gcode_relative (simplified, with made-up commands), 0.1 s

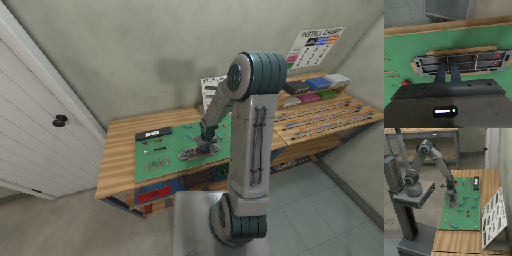R 422 60 46, 0 0 -100, -26 97 0, 12. Base. Camera 2 149 720, 66 -1 -75, -2 -100 0

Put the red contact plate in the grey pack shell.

G91 G1 X-1.0 Y1.0 Z5.0
